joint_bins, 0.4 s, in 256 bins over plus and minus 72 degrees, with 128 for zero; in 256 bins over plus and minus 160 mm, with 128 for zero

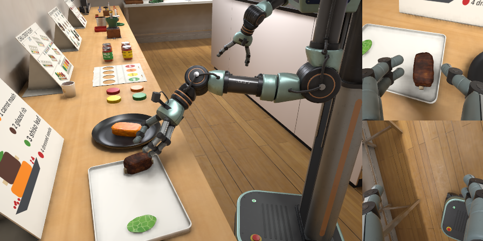R joints -49 65 136 11 -69 -136, 293 -402 901, 35 -26 -90, -93 -20 -30, 126, tips 0 -75 146, 12 74 147, -12 74 147. L joints -6 5 99 -38 -59 142, 515 397 875, 56 57 -60, 67 -74 -8, 61, tips 0 39 146, 12 -39 147, -12 -39 147. Torso joints 800. Base. Camera 282 1044 1298, 17 -87 -46, -98 -18 -2

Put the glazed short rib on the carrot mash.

128 128 128 128 128 128 255 128 128 128 128 128 128 128 128 128 133 129 112 125 136 135 117 128 130 128 128 128 128 128 128 128 128 128 128 128
